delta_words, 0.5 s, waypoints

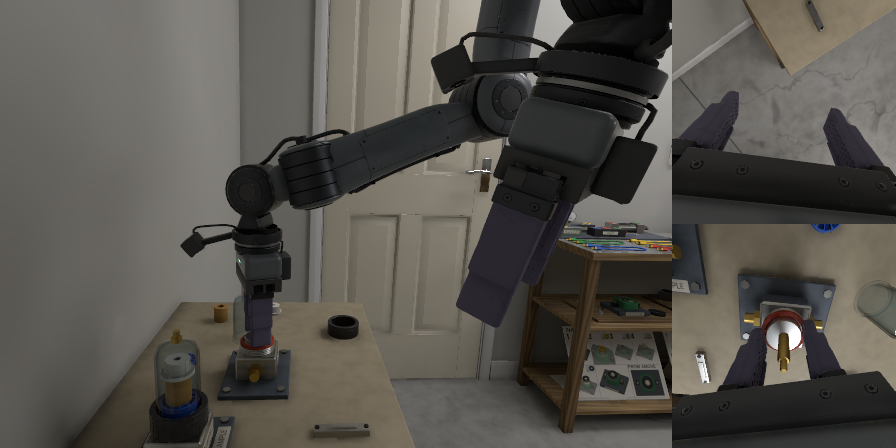R -107 269 550, 0 100 0, -37 0 93, 42. L 128 91 279, -20 97 15, 61 0 79, 94. Base. Camera 344, 1 19 98, 100 -4 0

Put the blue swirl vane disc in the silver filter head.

R left 22 up 47 away 5 tipnear 2 cw 1 tipleft 4 open 14 L right 0 tipaway 0 B500500500
